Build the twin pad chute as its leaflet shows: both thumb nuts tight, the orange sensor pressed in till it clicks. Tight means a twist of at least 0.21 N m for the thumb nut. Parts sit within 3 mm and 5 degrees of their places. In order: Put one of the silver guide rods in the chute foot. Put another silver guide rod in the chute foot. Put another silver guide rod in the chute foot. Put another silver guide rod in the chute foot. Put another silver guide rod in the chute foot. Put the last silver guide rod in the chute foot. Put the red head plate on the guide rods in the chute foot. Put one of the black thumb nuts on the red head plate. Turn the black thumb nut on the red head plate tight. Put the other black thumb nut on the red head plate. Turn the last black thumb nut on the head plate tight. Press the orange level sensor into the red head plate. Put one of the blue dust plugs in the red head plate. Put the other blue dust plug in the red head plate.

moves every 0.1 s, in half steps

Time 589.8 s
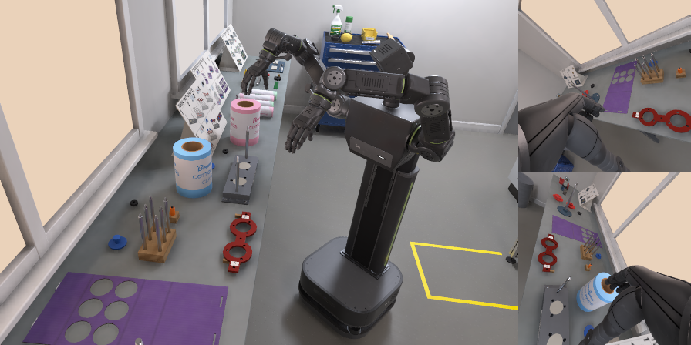C533 R503631598500600500426500432081t513490603i518589604m503590605r489590602l476588586e556612675 L535631495500600500574500568081t513510603i518411604m503410605r489410602l476412586e629595507

R503498501 L504498499
L501500502504500502500
L495504511514498507500
R504498499 L480510525534492518500
L467512541561484531500e499522469
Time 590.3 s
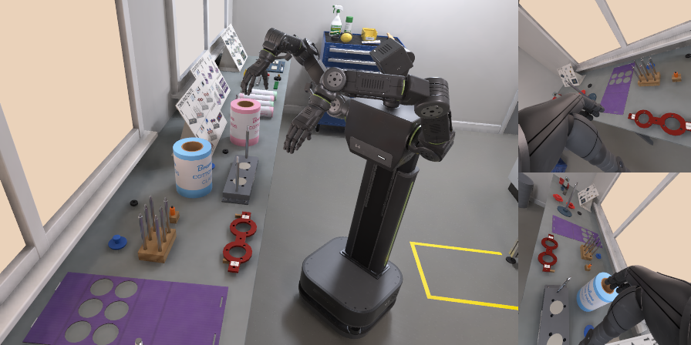C533 R503631598500600500426500432081t513490603i518589604m503590605r489590602l476588586e556612675 L534632497496600508573497569081t513510603i518411604m503410605r489410602l476412586e629596506

L453508555591476543500e501532454
L443488562622464551500e506544441
L437460554655448556500e509560427
L438424522685434555500e515574418
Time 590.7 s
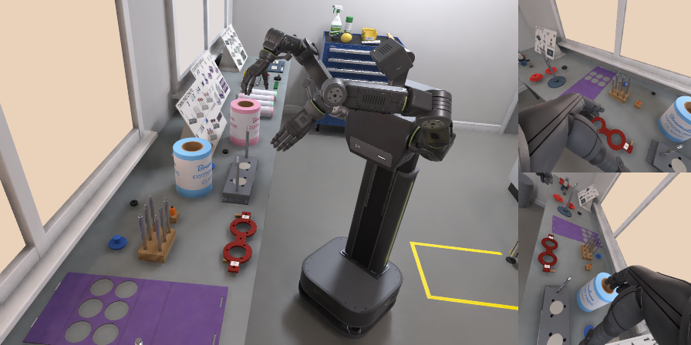C533 R503631598500600500426500432081t513490603i518589604m503590605r489590602l476588586e556612675 L523630509465571561563469571081t513510603i518411604m503410605r489410602l476412586e629602497

L448396465714420548500e521586412
L465384389742412539500e530598411
L491402305765408531500e540608411
L524450225782408527500
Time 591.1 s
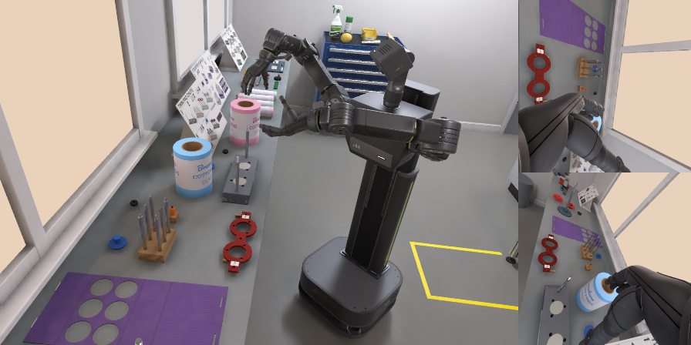C533 R503631598500600500426500432081t513490603i518589604m503590605r489590602l476588586e556612675 L513608496425462553553416514081t513510603i518411604m503410605r489410602l476412586e634617483

L566524171793410527500
L610608152797410532500
L658678166789406539500
L707708207766394547500e596586460
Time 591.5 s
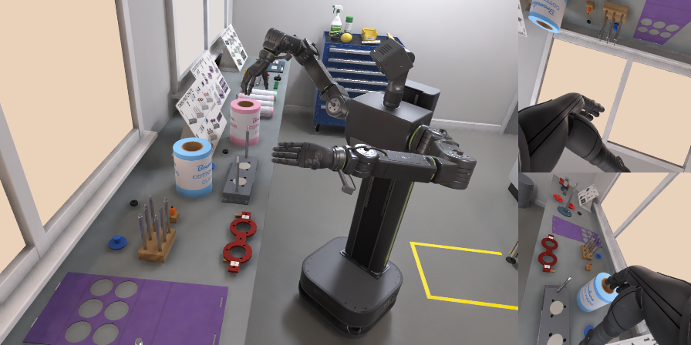C533 R503631598500600500426500432081t513490603i518589604m503590605r489590602l476588586e556612675 L528620435440474425580484442081t513510603i518411604m503410605r489410602l476412586e645636471

L745696264733384548500e606552475
L766660329695380544500e605520485
L763624391663384536500e603500497
L743596443637392529500e593496503
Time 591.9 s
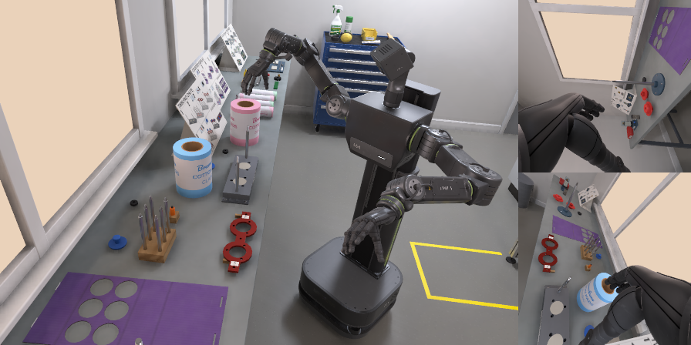C533 R504631598500600500426500432081t513490603i518589604m503590605r489590602l476588586e556612675 L571653400490571430589538525081t513510603i518411604m503410605r489410602l476412586e664642467

L710576484616406524500e577498504
L673558508597420520500e565494507
L634544522579436515500
L598530524559452509500
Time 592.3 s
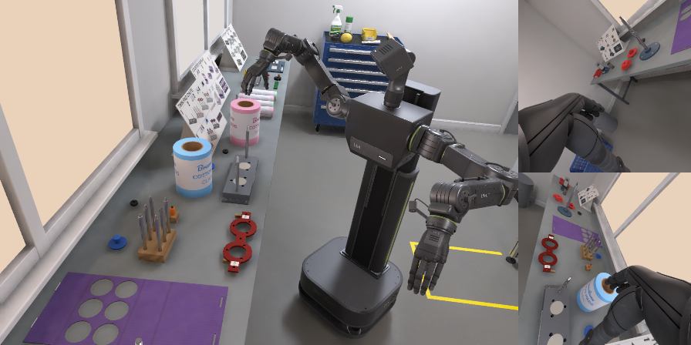C533 R504631598500600500426500432081t513490603i518589604m503590605r489590602l476588586e556612675 L603665400501599483558514580081t513510603i518411604m503410605r489410602l476412586e677642468

L562516521538470503500
L532506512520484501500
hold
hold
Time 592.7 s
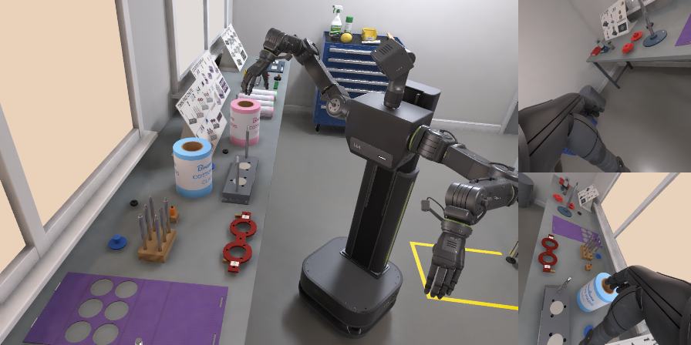C533 R504631598500600500426500432081t513490603i518589604m503590605r489590602l476588586e556612675 L611668403500600500546500589081t513510603i518411604m503410605r489410602l476412586e680642469

hold
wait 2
L504498502
L505496504
hold
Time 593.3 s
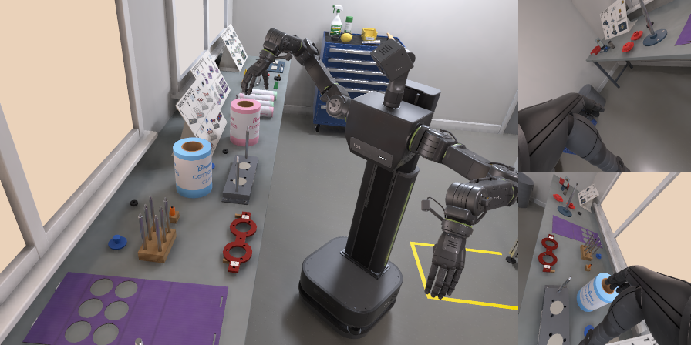C533 R504631598500600500426500432081t513490603i518589604m503590605r489590602l476588586e556612675 L611668403500600500546500589081t513510603i518411604m503410605r489410602l476412586e680642469

L502498503
hold
hold
R501496502 L501494502
R501484502e499482498 L501482502e497482499
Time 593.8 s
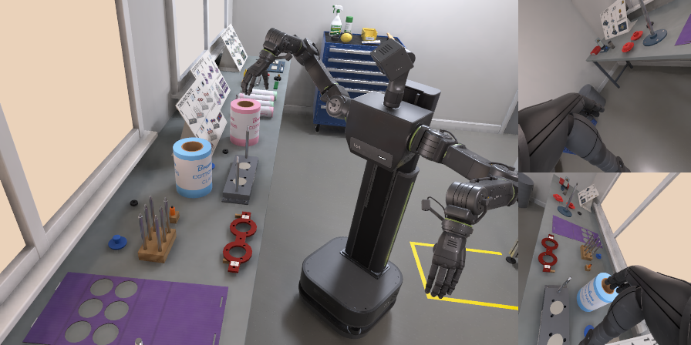C533 R504631598500600500426500432081t513490603i518589604m503590605r489590602l476588586e556612675 L611667404500600500546500589081t513510603i518411604m503410605r489410602l476412586e680642469

R501466502e499464498 L501464502e497464499
R502448503e499450498 L501448502e497450499
R502438503e501444497 L502438503e497444499
R502438503e501444497 L501438502e497446499
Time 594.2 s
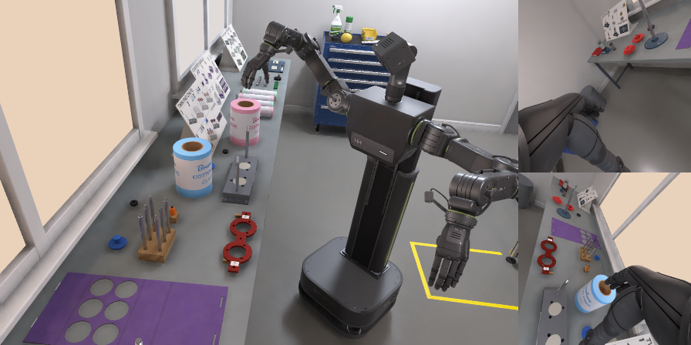C533 R504623598500600500426500432081t513490603i518589604m503590605r489590602l476588586e556605675 L611660404500600500546500589081t513510603i518411604m503410605r489410602l476412586e680635469

R501446502e499446498 L501446502e497448499
R501462502e497454502 L501460502e500454500
hold
R501492502
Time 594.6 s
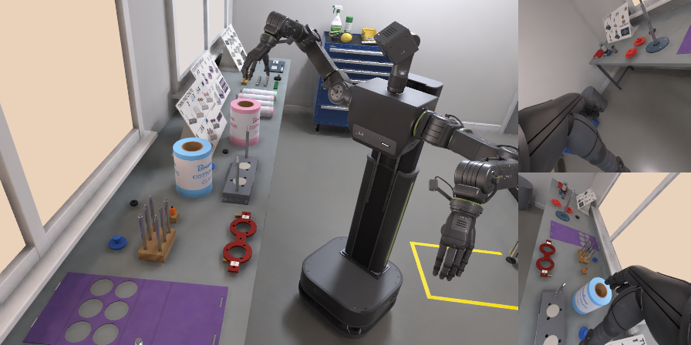C533 R503616598500600500426500432081t513490603i518589604m503590605r489590602l476588586e556597675 L611652404500600500546500589081t513510603i518411604m503410605r489410602l476412586e680627469

hold
hold
B501500499
B503500493
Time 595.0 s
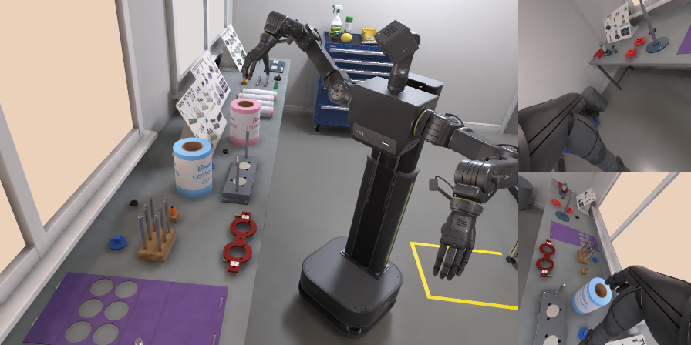C533 R503616598500600500426500432081t513490603i518589604m503590605r489590602l476588586e556597675 L611652404500600500546500589081t513510603i518411604m503410605r489410602l476412586e680627469

B508499483
B513498472
B518497461
B522496452
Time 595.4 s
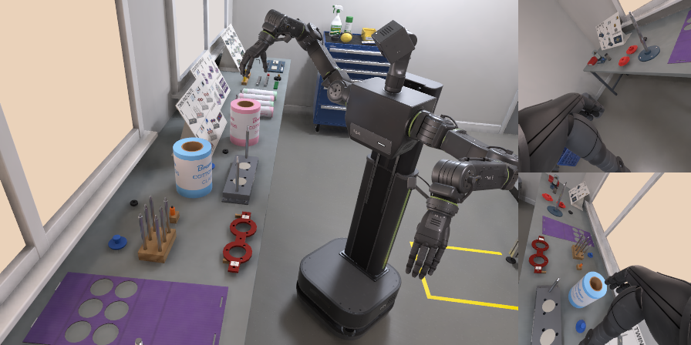C533 R500615606500600500421500438081t513490603i518589604m503590605r489590602l476588586e558597678 L592652404500600500553500585081t513510603i518411604m503410605r489410602l476412586e665627463

R499500503 B526495443
B529495436
B532494430
B534493425
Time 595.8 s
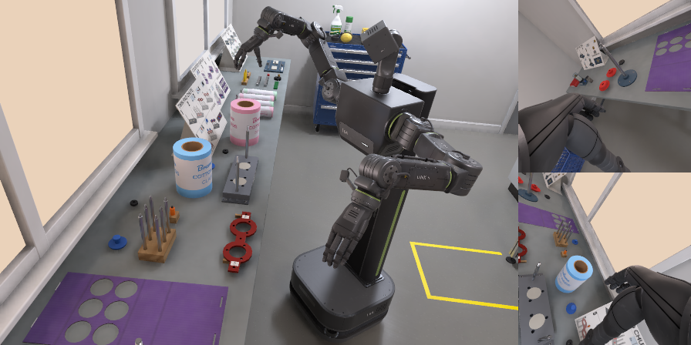C533 R494615625500600500411500454081t513490603i518589604m503590605r489590602l476588586e565597686 L546652410500600500568500573081t513510603i518411604m503410605r489410602l476412586e630627455

B535493422
B536493420
B536493420
B535493422
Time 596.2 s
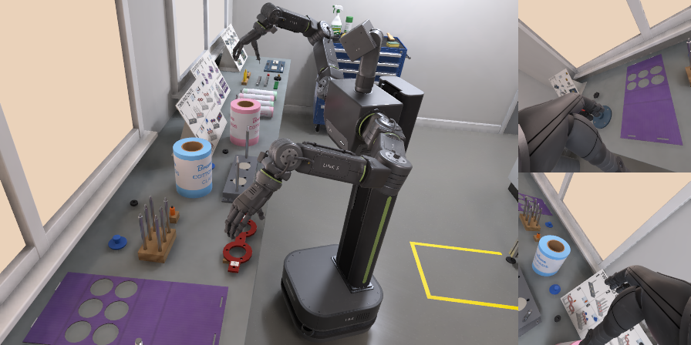C533 R492615652500600500403500476081t513490603i518589604m503590605r489590602l476588586e575597694 L491652430500600500583500555081t513510603i518411604m503410605r489410602l476412586e584627454

B534493425
B533493429
B530494435
B526495442
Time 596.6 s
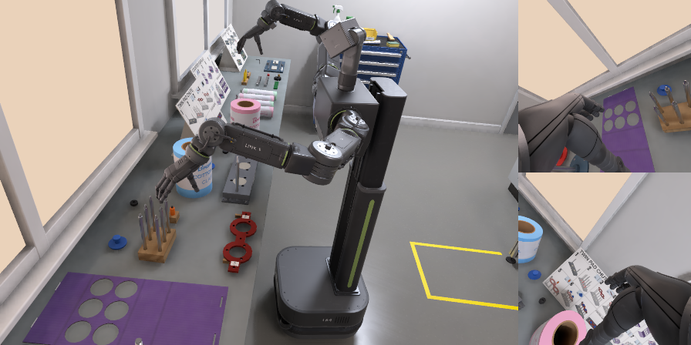C533 R495616676500600500400500498081t513490603i518589604m503590605r489590602l476588586e585597699 L447652459500600500593500536081t513510603i518411604m503410605r489410602l476412586e543627463

B522496451
B518497460
B513498470
B509499481
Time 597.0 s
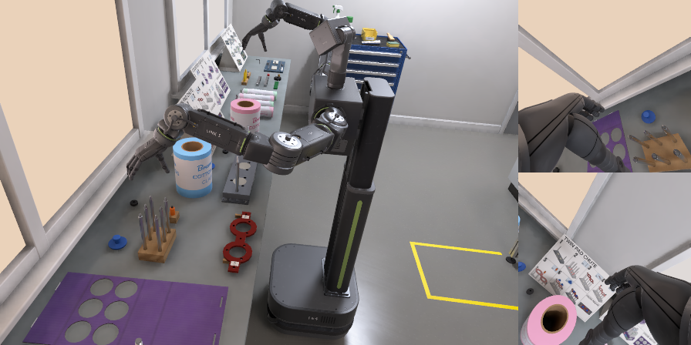C533 R499616689500600500401500510081t513490603i518589604m503590605r489590602l476588586e592597701 L425652480500600500597500524081t513510603i518411604m503410605r489410602l476412586e520627472

B504500491
hold
hold
hold
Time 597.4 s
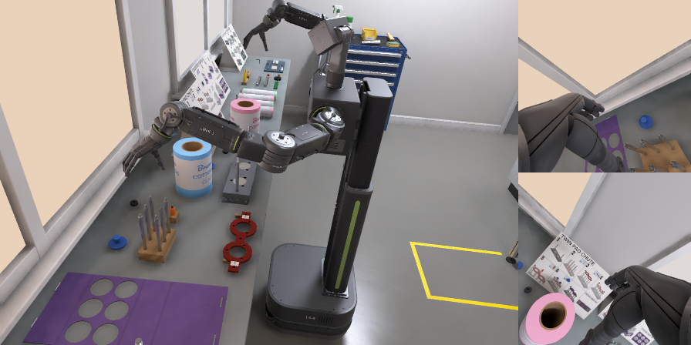C533 R500615691500600500401500512081t513490603i518589604m503590605r489590602l476588586e593597701 L423652483500600500597500522081t513510603i518411604m503410605r489410602l476412586e517627473

hold
hold
hold
Li501500500r500506501l500501500
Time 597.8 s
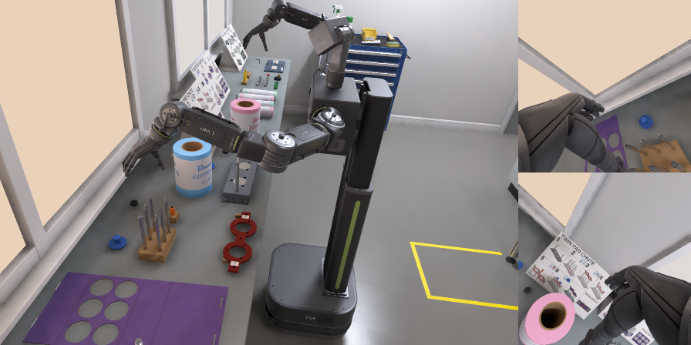C533 R500616691500600500401500512081t513490603i518589604m503590605r489590602l476588586e593597701 L422652483500600500597500522081t513510603i518411604m503410605r489410602l476412586e517627473

Lm501500500r500528499l501515506
Li502500500r501552478l504541500
Lm502500500r502547460l506553479
Lr501527456l504538462
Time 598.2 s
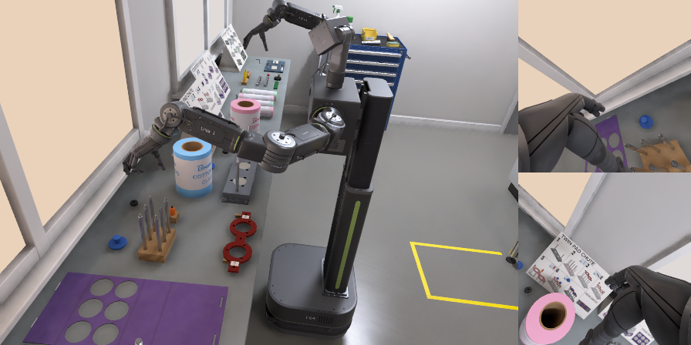C533 R500615691500600500401500512081t513490603i518589604m503590605r489590602l476588586e593597701 L423652483500600500597500523081t513510603i519411604m504410605r491460583l480452586e517627473

Ll501515465
Ll500500483
Ll501500497
L502502499t500495501i500508501m500505500l501500497
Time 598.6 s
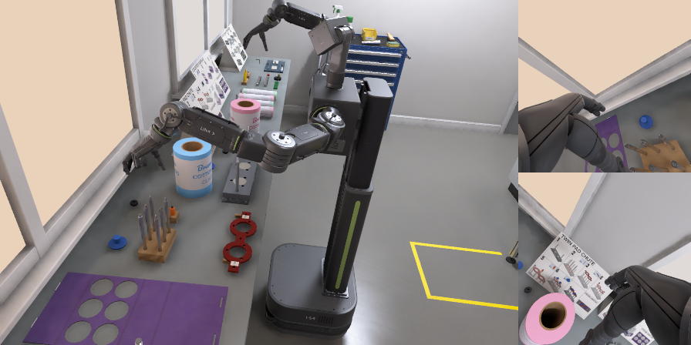C533 R500615691500600500401500512081t513490603i518589604m503590605r489590602l476588586e593597701 L423652483500600500597500523081t513511603i520411604m505410605r491466556l482467553e517627473

L501508494t500490501i500513501m500511500
L498522489t500489501i500514501m500512500
L495542482t500487500i500511500m500512500
L490562473t500488500i500511500m500512500
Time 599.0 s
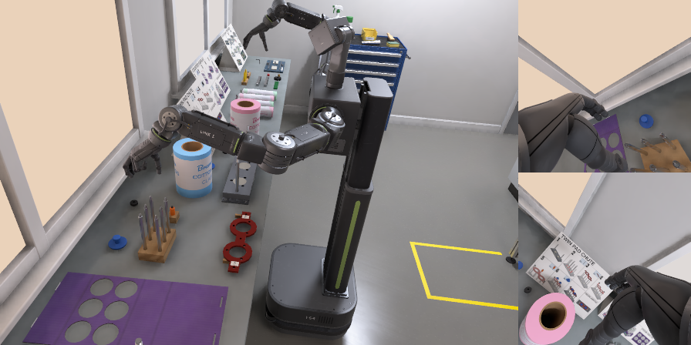C533 R500615691500600500401500512081t513490603i518589604m503590605r489590602l476588586e593597701 L422656481500600500597500522062t513499605i520426606m505423605r491466556l482467550e517628473

L485580467t500488500i500511500m500512500
L483588463t500487500i500511500m500512500
L484584465t500488500i500505500m500512500
L488568472t500491500i500506500m500505500
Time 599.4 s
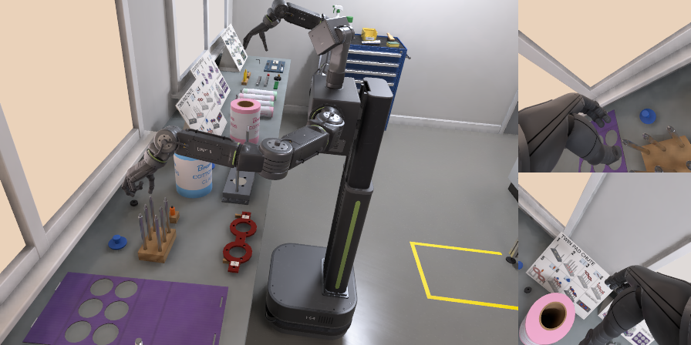C533 R500615691500600500401500512081t513490603i518589604m503590605r489590602l476588586e593597701 L419670475500600500597500522033t513484605i520439606m505438605r491466556l482467550e516633473

L494548480t500497500i500504500m500505500
L498528487t500501500i500501500m500501500
Lt500494499i500504499m500506499r500500499
Lt500499500i500501500m500501500
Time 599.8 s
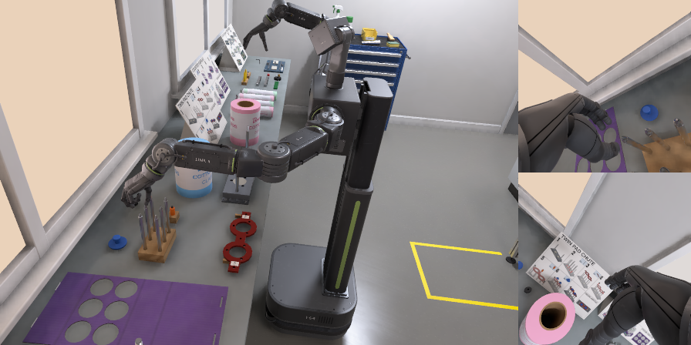C533 R500615691500600500401500512081t513490603i518589604m503590605r489590602l476588586e593597701 L418677472500600500597500522026t513480604i520442605m505442605r491466556l482467550e516635473

Lt500495499i500504499m500503499
L503498501500498500500t500501500i500499500m500499500
Li500499500
hold
L501500502
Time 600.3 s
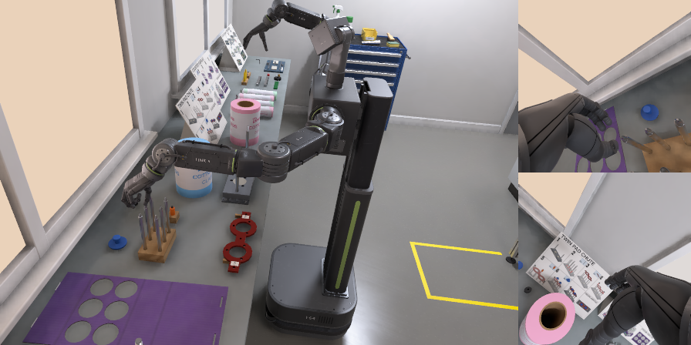C533 R500615691500600500401500512081t513490603i518589604m503590605r489590602l476588586e593597701 L418677472500600500597500523022t513478604i520443605m505443605r492466555l482467550e516635473

L499506503
L499514503
L498530504
L498548504
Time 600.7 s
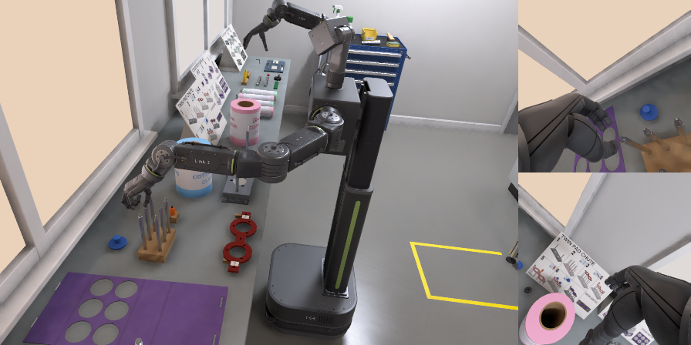C533 R500615691500600500401500512081t513490603i518589604m503590605r489590602l476588586e593597701 L417679473500600500597500523023t513478604i520443605m505443605r492466555l482467550e515636474

L499560503e495514503
L500566500
L502566499
L503564501
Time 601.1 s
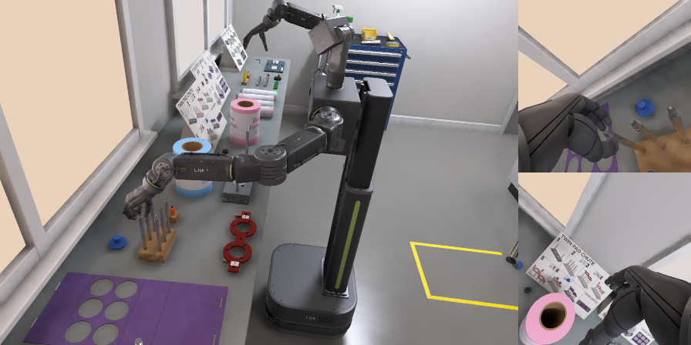C533 R500615691500600500401500512081t513490603i518589604m503590605r489590602l476588586e593597701 L417690473501600500597499523023t513478604i520443605m505443605r492466555l482467550e514639474

L503552501
L503536501
L503518501
L503508501
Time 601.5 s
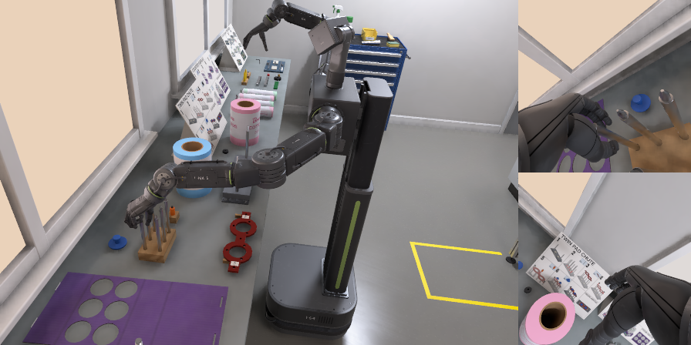C533 R500615691500600500401500512081t513490603i518589604m503590605r489590602l476588586e593597701 L417698473500600500597500523023t513478604i520443605m505443605r492466555l482467550e514642475

hold
Lt500499500i500502500m500501500
Lt500496500i500505500m500504500
hold
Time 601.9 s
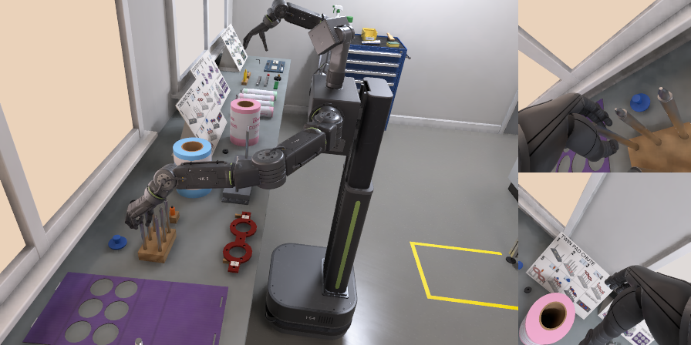C533 R500615691500600500401500512081t513490603i518589604m503590605r489590602l476588586e593597701 L417698473500600500597500523018t513476604i520446605m505445605r492466555l482467550e514642475

Lt500496500i500505500m500504500
Lt500497500i500505500m500504500
Lt500497500i500505500m500504500
Lt500497500i500505500m500504500
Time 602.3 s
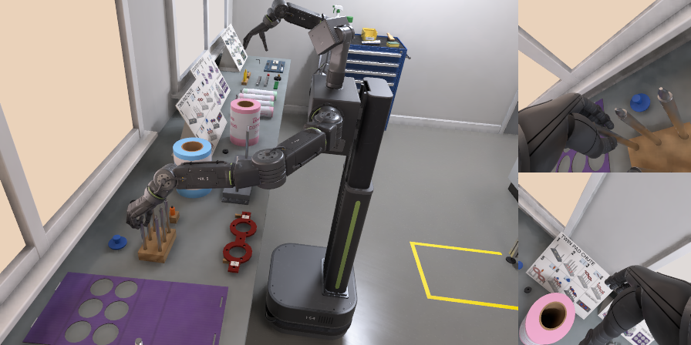C533 R500615691500600500401500512081t513490603i518589604m503590605r489590602l476588586e593597701 L417698473500600500597500523009t513473604i520451605m505450605r492466555l482467550e514642475

Lt500497500i500505500m500504500
Lt500496500i500505500m500505500
Lt500499500i500503500m500501500
Lt500494498i499502499m500502499
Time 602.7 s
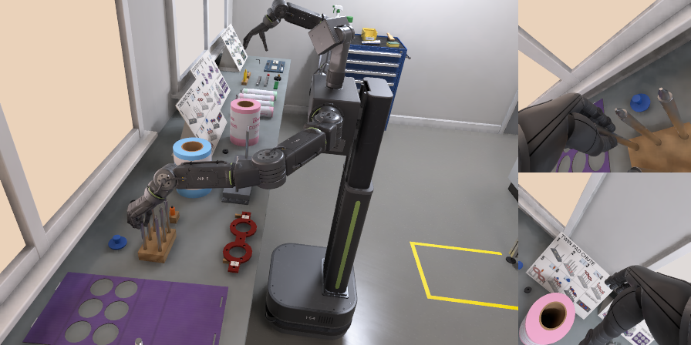C533 R500615691500600500401500512081t513490603i518589604m503590605r489590602l476588586e593597701 L417698473500600500597500523006t513472605i520455606m505452606r492466555l482467550e514642475

Lt501489496i499503498m499503497r500500498l500500498
Lm499504497l501500498
Lt500493498m500505498r500500497
Li499504499l501500498
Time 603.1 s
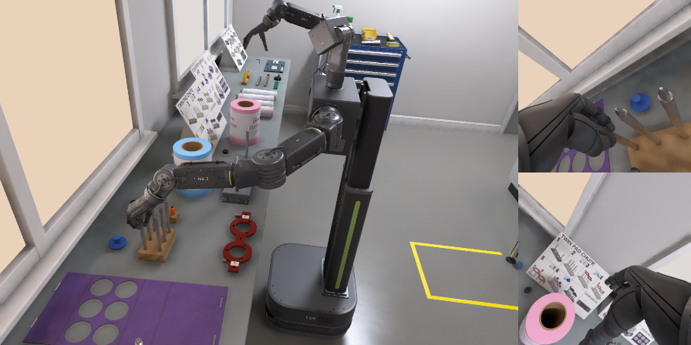C533 R500615691500600500401500512081t513490603i518589604m503590605r489590602l476588586e593597701 L417698473500600500597500523004t513470604i520455605m505452605r492467553l483467548e514642475

Lr500500498
Lr500500498l500500498
hold
hold
L503490501r500499498l500499499
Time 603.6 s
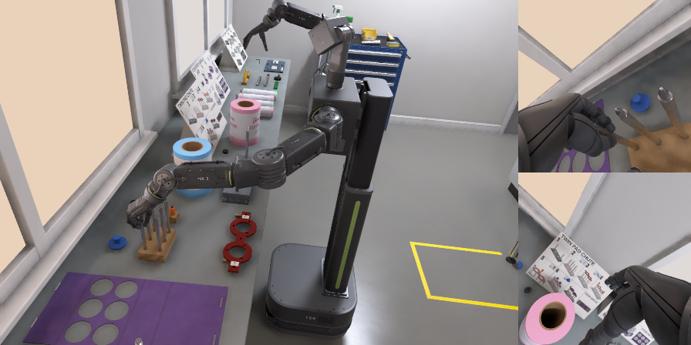C533 R500615691500600500401500512081t513490603i518589604m503590605r489590602l476588586e593597701 L417698473500600500597500523005t513471604i520455605m506452605r492467551l482467546e514642475

L503480501
L503462501
L503442501
L503418501
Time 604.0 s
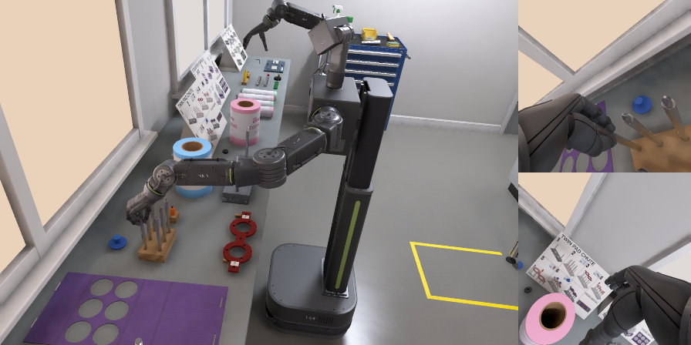C533 R500615691500600500401500512081t513490603i518589604m503590605r489590602l476588586e593597701 L417693473500600500597500523005t513471604i520455605m506452605r492466549l482466545e514640474

L503398501t501491498r500499499l500499499
L503376501t501490497e499454503
L505360504i499504498m499506497l500499498
L510348515500502500500t501490497r500499499
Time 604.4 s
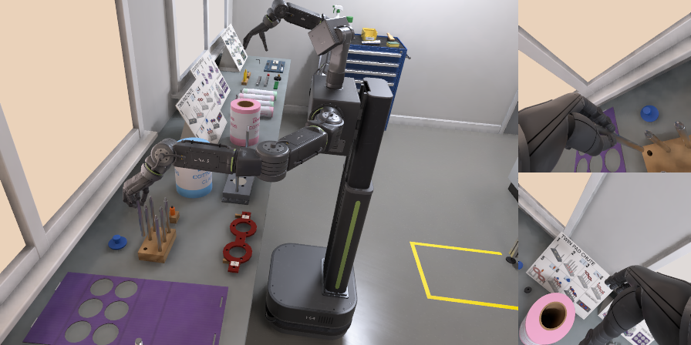C533 R500615691500600500401500512081t513490603i518589604m503590605r489590602l476588586e593597701 L417674473500600500597500523004t513470604i520455605m506452605r492465548l482465544e515634474

L517346529500504500500
L530354552500508500500
L543368572500512500500e512454499
L557392597500514500500e522450493
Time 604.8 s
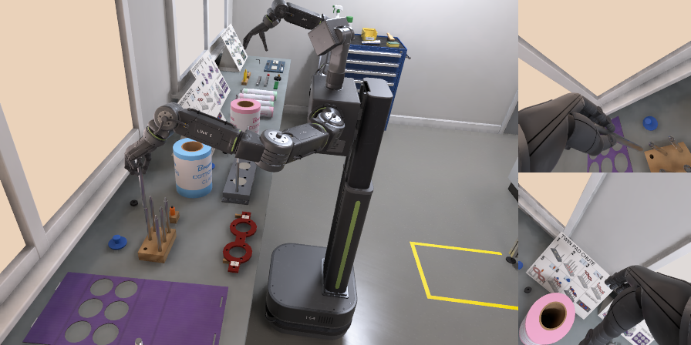C533 R500615691500600500401500512081t513490603i518589604m503590605r489590602l476588586e593597701 L421649480500600500598500520004t513470604i520455605m505452605r492464548l482465543e516626474

L567420616500516500500e529446490
L574450631500518500500e535442491
L579474637501520497500e533446495
L580490639501520497500e529448500
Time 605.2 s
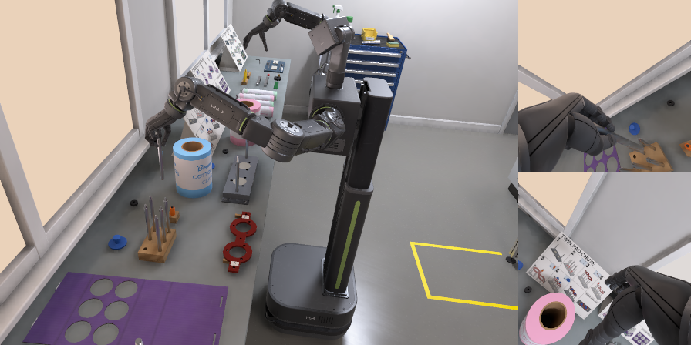C533 R500615691500600500401500512081t513490603i518589604m503590605r489590602l476588586e593597701 L432638501499600499600501510004t513470604i520455605m505452605r492464548l482465543e522617472

L581498641501520497500e518458505
L581500641502520499500e510456512
L582500642503520498500e500458519
L582500642503520498500e492458524
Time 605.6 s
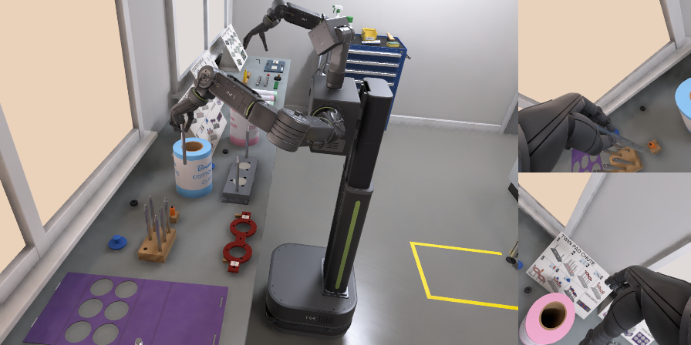C533 R500615691500600500401500512081t513490603i518589604m503590605r489590602l476588586e593597701 L446638525499600499600501498004t513470604i520455605m505452605r492464548l482465543e524609474

L582500642501522497500e483458533
L582502642501522497500e482446545
L582502642502522499500e481438555
L585508647502520499500e476436569
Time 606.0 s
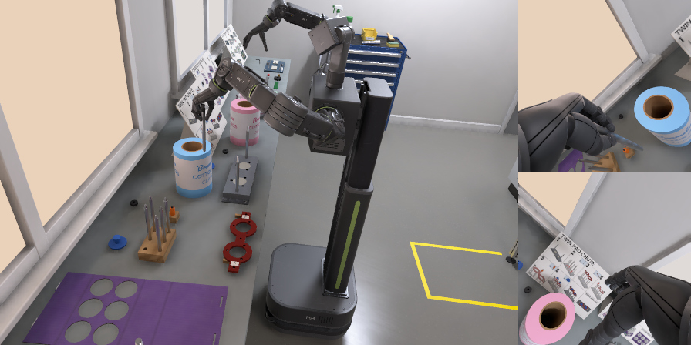C533 R500616691500600500401500512081t513490603i518589604m503590605r489590602l476588586e593597701 L460638549499600499599501486004t513470604i520455605m505452605r492464548l482465543e522600480

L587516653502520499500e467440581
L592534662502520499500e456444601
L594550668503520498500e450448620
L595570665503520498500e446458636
